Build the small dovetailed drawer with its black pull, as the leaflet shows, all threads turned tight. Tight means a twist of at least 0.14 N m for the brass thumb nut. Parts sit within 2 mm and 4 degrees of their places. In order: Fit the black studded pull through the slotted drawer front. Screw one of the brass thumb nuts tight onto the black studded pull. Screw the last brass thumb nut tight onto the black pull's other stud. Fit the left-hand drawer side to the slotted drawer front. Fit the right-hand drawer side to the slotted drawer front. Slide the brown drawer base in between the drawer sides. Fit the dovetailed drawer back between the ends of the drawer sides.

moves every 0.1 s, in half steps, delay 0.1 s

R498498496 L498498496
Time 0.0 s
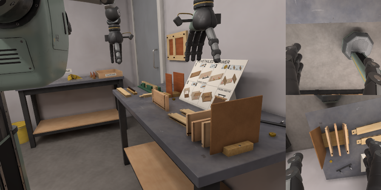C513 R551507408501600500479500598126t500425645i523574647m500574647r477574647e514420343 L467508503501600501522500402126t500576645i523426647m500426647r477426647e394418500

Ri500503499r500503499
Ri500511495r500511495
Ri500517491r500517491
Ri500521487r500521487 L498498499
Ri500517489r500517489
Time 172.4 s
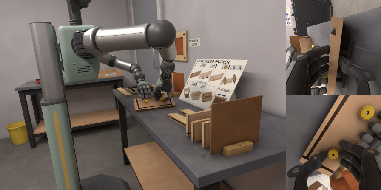C513 R525570526489583554419461544027t500477645i523521646m500522646r477521646e517486418 L502571535517551415491586550013t500516645i523486646m500486646r477486646e435514644

R497498500514408440500
R497498500513408439500e503488506
R497498500513408439500
R497498500513408439500
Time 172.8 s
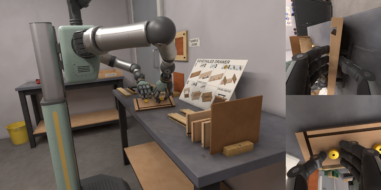C513 R525570526489583554403503476027t500477645i523521646m500522646r477521646e517484418 L502571535517551415491586550013t500516645i523486646m500486646r477486646e435514644

R499498499513408439500e502486510
R499500499511408440500
R499498501511408440500
R499500499513408439500e503484508
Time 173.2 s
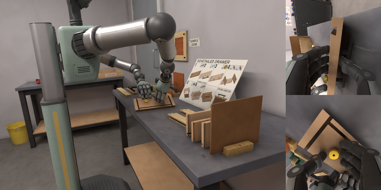C513 R525570526489583554451543424027t500477645i523521646m500522646r477521646e517481419 L502571535517551415491586550013t500516645i523486646m500486646r477486646e435515644

R499498499513408439500
R497498500513408439500
R497500500511408440500
R500498500513406439500
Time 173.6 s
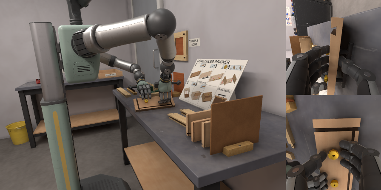C513 R525570526490583554531555422027t500477645i523521646m500522646r477521646e518478420 L502571535517551415491586550013t500516645i523486646m500486646r477486646e435514644

R500498500513406439500e502484507
R499498499511414443500
R497498500507446466500
R497498500502480489500
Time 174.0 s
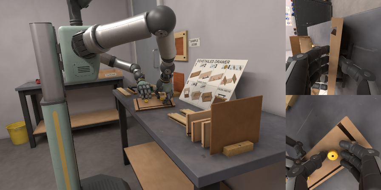C513 R526570526490583555590531470027t500477645i523521646m500522646r477521646e518475421 L502571535517551415491586550013t500516645i523486646m500486646r477486646e435515644

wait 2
R497498500
Rt500502500i500499500m500499500r500499500
Rt500505500i500496500m500495500r500496500
hold
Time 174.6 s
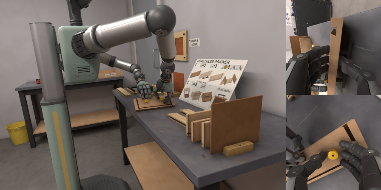C513 R525570526489583555594526478027t500477645i523521646m500522646r477521646e518475421 L502571535517551415491586550013t500516645i523486646m500486646r477486646e435515644

Rt500505500i500495500m500495500r500496500
Rt500501500i500501500m500501500r500501500
Rt500504499i500499500m500499500r500499500
Rt500507497i500498499m500497499r500498499
Rt500509497i500496499r500496499
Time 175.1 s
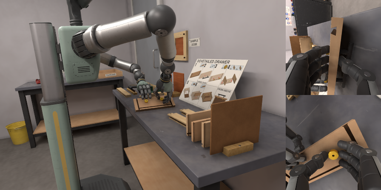C513 R525570526489583555594527478019t500481645i523517646m500518647r477518646e518475421 L502571535517551415491586550013t500516645i523486646m500486646r477486646e435515644

R499498499500508503500t500510497i500496499m500495499r500496499
R499498499494540524500t500509497i500496499m500494498r500496499
R499498499489572547500t500510496m500493498e501508499
R499500499489588557500t500510496i500497499m500492497r500497499
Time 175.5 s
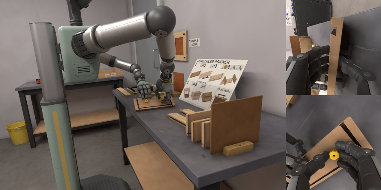C513 R525570526490583555583537459017t500484644i523513645m500518647r477513645e518476421 L502571535517551415491586550013t500516645i523486646m500486646r477486646e435515644

R500498500489592560500
R497498500487594561500t500510496m500491497e501512499
R497500500487594561500i500499500m500490497r500498500
R497500500489592560500i500499500
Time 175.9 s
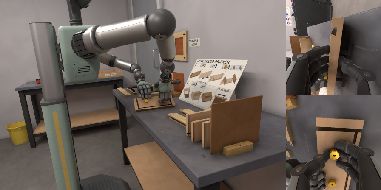C513 R525570526490583554517555418016t500485644i523511645m500519647r477511644e517478420 L502571535517551415491586550013t500516645i523486646m500486646r477486646e435514644

R497498500489592560500
R497498500487592561500i500499500e501510501
R497498500487592561500t500509497
R496498502489592560500
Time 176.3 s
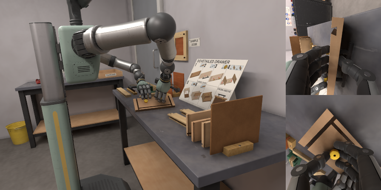C513 R525570526490583554439538430016t500485644i523510645m500519647r477510645e517481419 L502571535517551415491586550012t500516645i523486646m500486646r477486646e435514644

R497498500489594560500t500507497r500501500e499512499
R497498500487592561500t500507497i500501500
R496498502487592561500t500506498m500492498
R496498502489592560500m500491498r500501501e500508500
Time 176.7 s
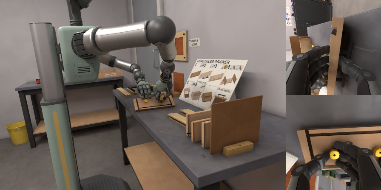C513 R525570526489583554401495488016t500484644i523510645m500518647r477510645e517484418 L502571535517551415491586550012t500516645i523486646m500486646r477486646e435515645

R496498502489592560500
R496496502487592561500i500501501m500492498
R497496500487594561500t500506498i500502501m500493498r500501500
R497498500487594561500t500505498m500494498
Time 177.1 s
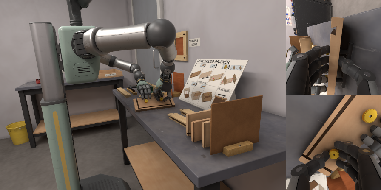C513 R525570526489583554428456553016t500483645i523511645m500518647r477511645e517486418 L502571535517551415491586550012t500516645i523486646m500486645r477486646e435515645

R497498500489594560500m500495498r500502500e504506501
R499496501489592560500t500504498i500501500
R499496501489592560500t500505498m500494498r500501500
R499498499489592560500t500507498
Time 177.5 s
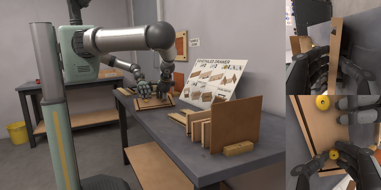C513 R525570527489583555502445584017t500483645i523512645m500518647r477513645e516488417 L502571535517551415491586550012t500516645i523486646m500486645r477487646e435514644

R499498499487592561500t500509497i500498500m500493498r500498500 Lm500510496
R499498499487592561500t500510496i500498499m500492497r500498499e500506500
R499498501487592559500 Le503496500
R499496501487592559500t500508498i500499500m500492498r500499500
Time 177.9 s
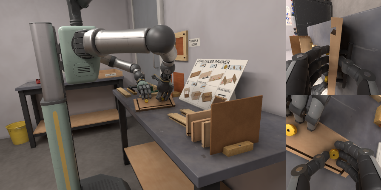C513 R525570526489583555575471559016t500484645i523511645m500518647r477512645e516491416 L502571535517550415491586550013t500516645i523486646m500486646r477487646e435515644

R500498500489588557500t500507498
R499500499492554536500
R499498499498520511500t500506498i500501500m500493498r500501500
Rt500505498i500502500m500494498
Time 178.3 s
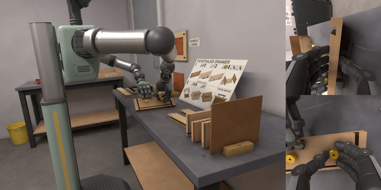C513 R525570526489583554599503515016t500483645i523510645m500518647r477511645e516492416 L502571535517551416491586550013t500516645i523486646m500486646r477487646e435514644

Rt500501500i500504501m500496499r500503501
Rm500498499r500504501
Ri500501501r500502501
Rt500501500i500498500m500499500r500499500
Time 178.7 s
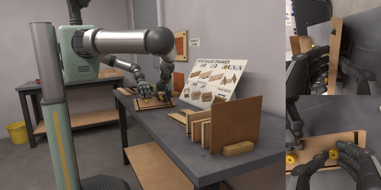C513 R525570526490583555599502514018t500482646i523514646m500518647r477514646e516492416 L502571535517551415491586550013t500516645i523486646m500486646r477487646e435514644

Ri500498499m500501500r500498499
Rt500500499i500499499r500499499
Rt500499499i500501499m500501500
Ri500502500m500502500r500502500
Rt500497500i500505500m500504500r500504500
Rt500495500i500507501r500506501
Rt500495500i500507501m500502500r500506501
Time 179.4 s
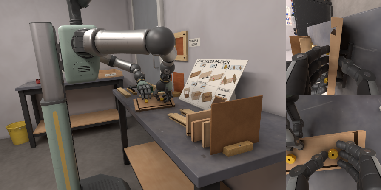C513 R525570526490583555599502514023t500480645i523515645m500521647r477515645e516492416 L502571535517551415491586550013t500516645i523486646m500486646r477487646e435514644

Rt500495500r500505501
R497498500501488493500
R497498500506454470500t500500499
R499498501510422450500t500501500
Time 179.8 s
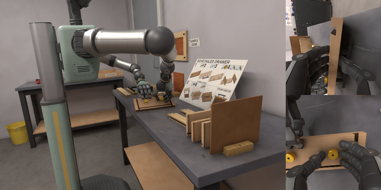C513 R525570526490583555597497523029t500475645i523520646m500522647r477520646e516492416 L502571535517551415491586550013t500516645i523486646m500486646r477486646e435514644

R499498501513410441500t500502500
R497498500513408439500e506488505
R497498500513408439500
R497498500513406439500m500500499
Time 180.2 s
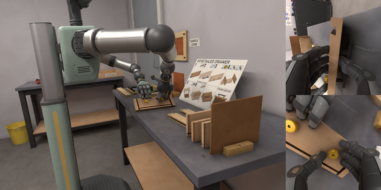C513 R525570526490583555553458574027t500476645i523521646m500522647r477521646e516491416 L502571535517551415491586550013t500516645i523486646m500486646r477487646e435514645

R499498499511408440500
R499498499511408440500e506486508
R497498500511406437500
R497498500513408439500
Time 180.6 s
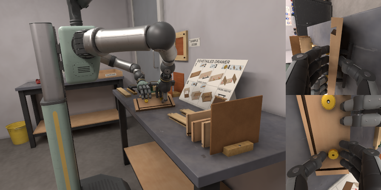C513 R525570526489583555473445579027t500477645i523521646m500522646r477521646e516488417 L502571535517551415491586550013t500516645i523486646m500486646r477487646e435514645

R497500500513408439500e503488506
R500498500513408439500
R497498500511408440500
R497498500511408440500
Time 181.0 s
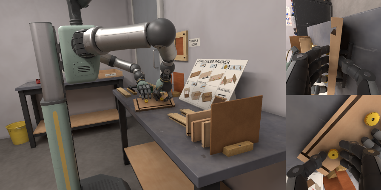C513 R525570526489583554411468532027t500477645i523521646m500522646r477521646e517486418 L502571535517551415491586550013t500516645i523486646m500486646r477486646e435514644

R497498500513408439500e503484506
R497498500513406439500
R497498500513406439500
R499500499511408440500
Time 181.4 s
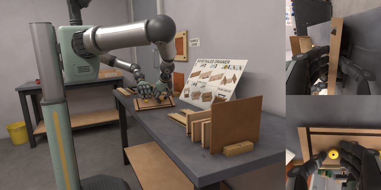C513 R525570527489583554407512464027t500477645i523521646m500522646r477521646e517483418 L502571535517551415491586550013t500516645i523486646m500486646r477486646e435514644

R499500499513408439500
R497498500513408439500e503482506
R497498500511408440500
R499498499511408440500
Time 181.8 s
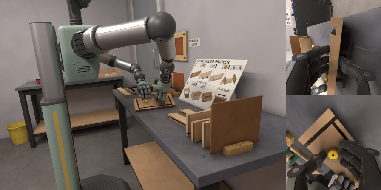C513 R525570526490583554464548420027t500477645i523521646m500522646r477521646e517481419 L502571535517551415491586550013t500516645i523486646m500486646r477486646e435514644

R499500499513408439500
R499498499513408439500
R497498500513406439500e503484511
R497498500513406439500
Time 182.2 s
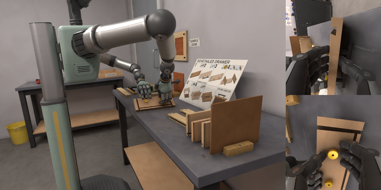C513 R525570526490583555544553428027t500477645i523521646m500522646r477521646e517478420 L502571535517551415491586550013t500516645i523486646m500486646r477486646e435514644

R499498501513408439500
R500498500510420447500
R499498499506454470500
R497500500501484490500
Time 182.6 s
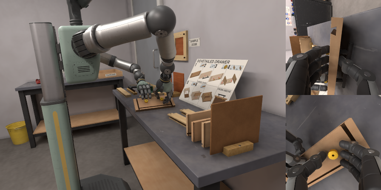C513 R525570526490583555593528475027t500477645i523521646m500522646r477521646e518475421 L502571535517551415491586550013t500516645i523486646m500486646r477486646e435514644

R497500500
hold
Rt500503500i500499500m500499500r500498500
Rt500505500i500496500m500496500r500496500
Rt500505500
Rt500505500i500496500m500496500r500496500
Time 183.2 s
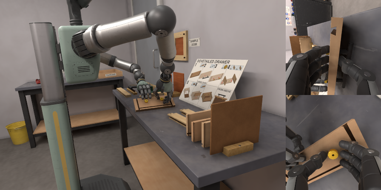C513 R525570526490583555594526478024t500479645i523520646m500521646r477519646e518475421 L502571535517551415491586550013t500516645i523486646m500486646r477486646e435514644

Rt500500499i500497501m500496501
Rt500503499i500500501m500499500r500499500
Rt500508497i500498499m500498499r500498499
Rt500513496i500496498m500496498r500496499
R499498499499512507500t500513495m500495498r500496498
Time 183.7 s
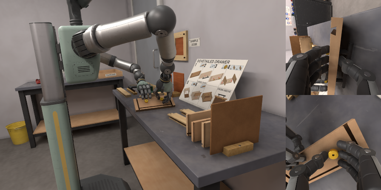C513 R525570526490583555594526478018t500482645i523515646m500518646r477515646e518475421 L502571535517551415491586550013t500516645i523486646m500486646r477486646e435514644

R499498499494546530500t500512496i500496499m500493498r500496499e500504500
R500498500490578550500i500497499m500492497r500497499
R500498500487592559500m500491497
R500498500489594560500e500514497
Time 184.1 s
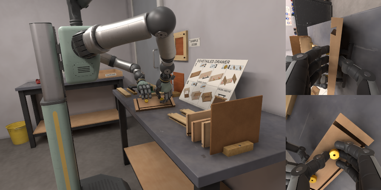C513 R525570526490583555569546444016t500484644i523511645m500518646r477511645e518476421 L502571535517551415491586550013t500516645i523486646m500486646r477486646e435514644

R500500497487594561500r500499500
R500500497487594561500
R499500499489592560500
R499500499489592560500e500512500
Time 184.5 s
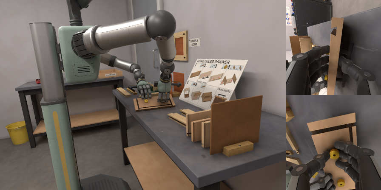C513 R525570526490583555492554416016t500485644i523511644m500519646r477510644e517479419 L502571535517551415491586550013t500516645i523486646m500486646r477486646e435514644

R497500500487592561500t500508497
R497500500486592560500
R497500500486592560500r500501500e503510503
R497498500487594561500t500507498i500500501
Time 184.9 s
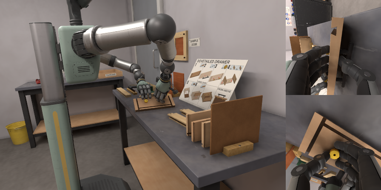C513 R525570526490583554421527444016t500485644i523511644m500519646r477510644e517482419 L502571535517551415491586550013t500516645i523486646m500486646r477486646e435514644

R496498502489592560500
R496498502489592560500
R494500500487592561500m500492498e501510501
R497500500487592561500t500507498i500501500r500501501
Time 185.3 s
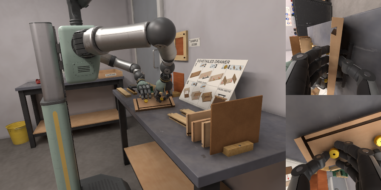C513 R525570526490583554402482509016t500484645i523511645m500518646r477511644e517485418 L502571535517551415491586550013t500516645i523486646m500486646r477486646e435514644

R496498502489592560500t500506498m500493498
R496498502489592560500t500505498i500502500e500510500
R496498502487592561500t500504498m500495498r500501500
R497498503487592561500r500501500
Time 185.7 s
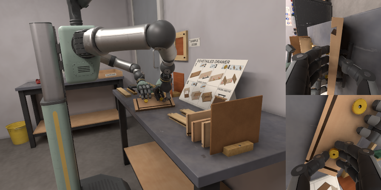C513 R525570526490583554447449568017t500483645i523512645m500518646r477512645e517487417 L502571535517551415491586550013t500516645i523486646m500486646r477486646e435514645

R497496503489592560500e501512501
R496496502489594560500t500507498i500499500m500494498r500499500
R497496500489592560500t500510496i500498499m500492497r500498499e500508500
R497498500489592560500t500511496
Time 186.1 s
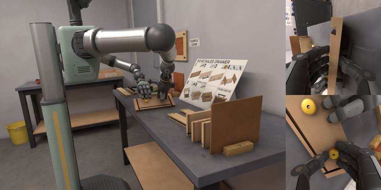C513 R525570526489583554527450582017t500483645i523512645m500518646r477512645e516490417 L502571535517551415491586550013t500516645i523486646m500486646r477486646e435514645

R499498501489592560500t500510496
R497498500489592560500t500509497m500491497e499510499
R499496499487594561500t500508497
R499496501490582553500t500505498m500494498
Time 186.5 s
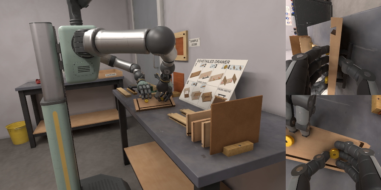C513 R525570526489583555589484542016t500485644i523511645m500518646r477511644e516492416 L502571535517551416491586550013t500516645i523486646m500486646r477487646e435514644

R499498501494546530500t500501500m500499500
R500496500498516509500t500499500i500501500m500501500r500501500
hold
Rt500500499i500502500m500501500r500502500
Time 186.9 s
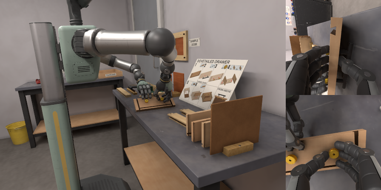C513 R525570526490583555599503514019t500482645i523511645m500519646r477511644e516493416 L502571535517551416491586550013t500516645i523486646m500486646r477487646e435514644

Rt500500499i500502500m500502500r500502500
Rt500498499i500504500m500504500r500504500
Rt500497499i500504500r500504500
Rm500501500
Rt500498500m500499500
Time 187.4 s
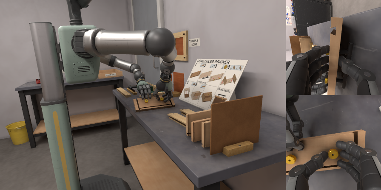C513 R525570526490583555599503514025t500480644i523515645m500522646r477515644e516493416 L502571535517551415491586550013t500516645i523486646m500486646r477487646e435514644

R497500500501488493500t500499500m500498500 Lt500479490m500509497
R497500500506454470500i500502501r500502501e505490507
R497498500510422450500i500503501r500503501
R497498500513408441500r500503501
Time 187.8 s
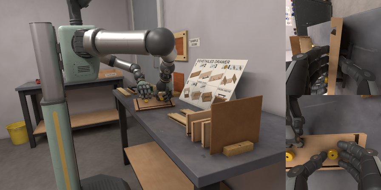C513 R525570526490583555596493529025t500478644i523517645m500521646r477516645e516492417 L502571535517551415491586550013t500516645i523486646m500486646r477486646e435514644

R497500500513406439500t500499501i500503501r500503501
R497498500513408439500m500501500e506488505
R497498500513406439500
R497498500513406439500
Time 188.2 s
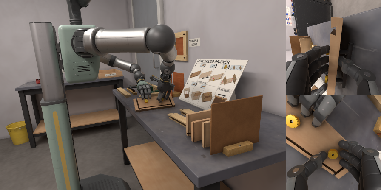C513 R525570526489583555544455577025t500478645i523520646m500521646r477520646e516490417 L502571535517551415491586550013t500516645i523486646m500486646r477486646e435514644

R499498501513408439500
R499498499513408439500i500501500r500501500e503486506
R499498499511408440500
R497498500511408440500
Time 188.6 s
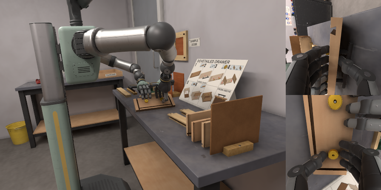C513 R525570526489583555463446575026t500477645i523520646m500522646r477520646e516488417 L502571535517551415491586550013t500516645i523486646m500486646r477486646e435514645

R497500500513408439500
R497498500513408439500e503486506
R497498500513408439500
R497498500513406439500
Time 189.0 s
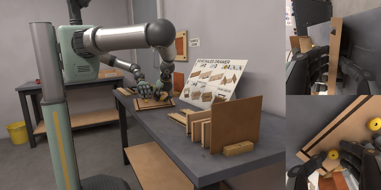C513 R525570526489583554407472524027t500477645i523521646m500522646r477521646e517486418 L502571535517551415491586550013t500516645i523486646m500486646r477486646e435514644

R499498499513406439500
R500498500513408439500e503484508
R497500500511406437500
R497498500511406437500
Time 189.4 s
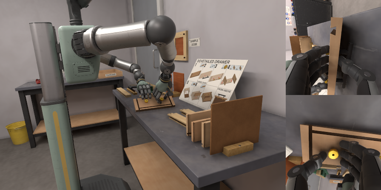C513 R525570526490583555412518456027t500477645i523521646m500522646r477521646e517483418 L502571535517551415491586550013t500516645i523486646m500486646r477486646e435514644

R497498500511408440500
R499498499513408441500e503484506
R499498499510418447500
R499498499507454469500
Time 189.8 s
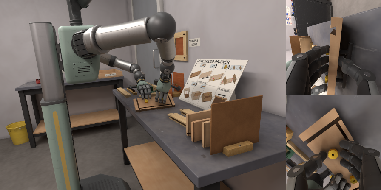C513 R525570526489583554475551417027t500477645i523521646m500522646r477521646e518480419 L502571535517551415491586550013t500516645i523486646m500486646r477486646e435514644

R497500500501486490500
hold
R499498501500500500500
hold
